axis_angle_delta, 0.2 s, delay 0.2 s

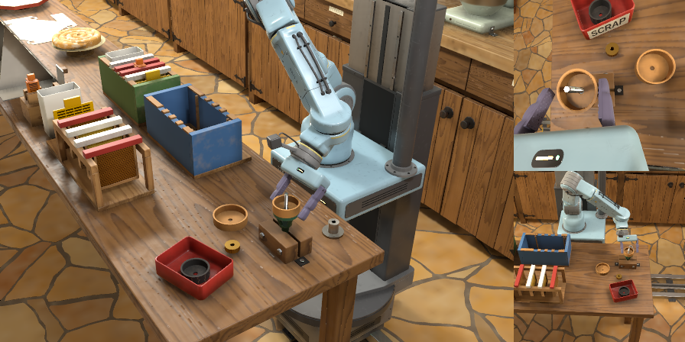R 466 322 931, 74 9 -66, 12 -99 0, 72. Base. Camera 1089 1165 1657, -47 -70 -53, -83 56 0

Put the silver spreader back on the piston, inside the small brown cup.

position: 0.0 -0.2 2.4; rotation: 0.04 0.99 0.10 0.1
base: 0.0 0.0 0.0
